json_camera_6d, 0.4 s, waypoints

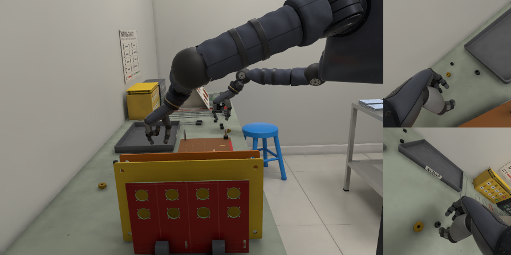R 143 -47 1483, 5 96 29, -99 0 16, 19, tips 15 23 125, 15 70 126, 7 44 75, -10 40 66, -21 39 60. L -115 45 1080, 6 96 28, 100 -4 -6, 18, tips 15 -24 125, 15 -71 126, 7 -44 74, -10 -40 66, -21 -39 60. Base. Camera 448, -5 -96 -29
{"right": {"position": [0.143, -0.047, 1.483], "rotation": [-0.155, 0.289, -0.945, -0.987, 0.001, 0.162], "gripper": 0.019, "thumb": [0.015, 0.023, 0.125], "index": [0.015, 0.070, 0.126], "middle": [0.007, 0.044, 0.075], "ring": [-0.010, 0.040, 0.066], "little": [-0.021, 0.039, 0.060]}, "left": {"position": [-0.115, 0.045, 1.080], "rotation": [0.046, -0.285, 0.957, 0.997, -0.043, -0.061], "gripper": 0.018, "thumb": [0.015, -0.024, 0.125], "index": [0.015, -0.071, 0.126], "middle": [0.007, -0.044, 0.074], "ring": [-0.010, -0.040, 0.066], "little": [-0.021, -0.039, 0.060]}, "base": [0.000, 0.000, 0.000]}

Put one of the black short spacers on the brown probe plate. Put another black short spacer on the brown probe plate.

{"right": {"position": [0.144, -0.046, 1.483], "rotation": [-0.155, 0.289, -0.945, -0.987, 0.001, 0.162], "gripper": 0.019, "thumb": [0.015, 0.023, 0.125], "index": [0.015, 0.070, 0.126], "middle": [0.007, 0.044, 0.075], "ring": [-0.010, 0.040, 0.066], "little": [-0.021, 0.039, 0.060]}, "left": {"position": [-0.156, 0.055, 1.193], "rotation": [0.312, -0.295, 0.903, 0.948, 0.040, -0.315], "gripper": 0.018, "thumb": [0.015, -0.024, 0.125], "index": [0.015, -0.070, 0.125], "middle": [0.007, -0.044, 0.074], "ring": [-0.010, -0.040, 0.066], "little": [-0.021, -0.039, 0.060]}, "base": [0.000, 0.000, 0.000]}
